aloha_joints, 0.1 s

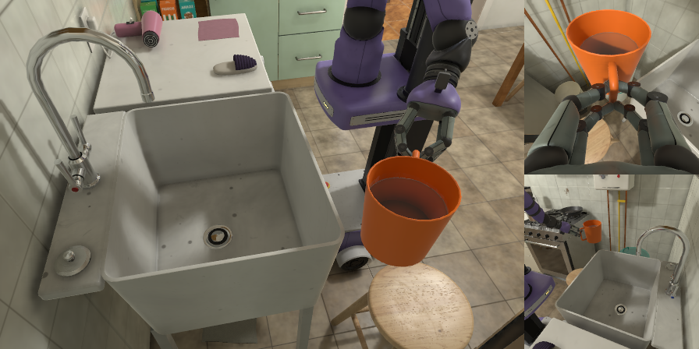R joints -61 17 37 128 73 -42 40, 160 525 464, 47 66 -58, 81 -58 0, 0, tips 19 -3 145, 18 11 145, -18 9 147, -18 -4 145. Torso joints 500. Camera 510 944 923, -11 -69 -72, -98 18 -2
[-1.064, 0.302, 0.637, 2.238, 1.279, -0.726, 0.690, 0.00, 0.019, -0.003, 0.145, 0.018, 0.011, 0.145, -0.018, 0.009, 0.147, -0.018, -0.004, 0.145, 0.500]

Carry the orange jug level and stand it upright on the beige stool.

[-1.155, 0.389, 0.668, 2.263, 1.183, -0.861, 0.811, 0.00, 0.018, 0.027, 0.122, 0.018, -0.029, 0.115, -0.018, -0.038, 0.107, -0.018, 0.037, 0.110, 0.501]
